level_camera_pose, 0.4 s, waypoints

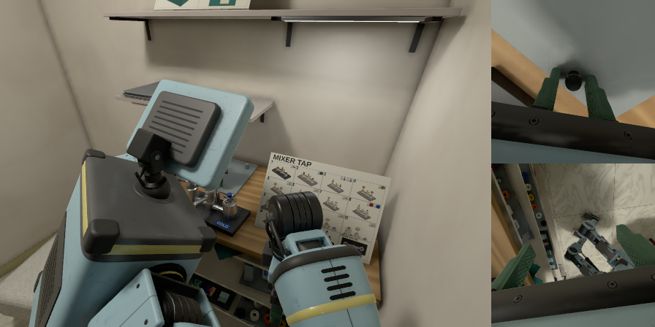R 83 470 284, 0 100 0, -33 0 -94, 110. L -132 662 921, 0 100 0, 99 0 14, 34. Base. Camera 687, 1 51 86, 100 -1 0
R521617321500600500467500406110 L467666480500600500599500514034 B500500500

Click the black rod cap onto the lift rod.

L467666480500600500599500514009
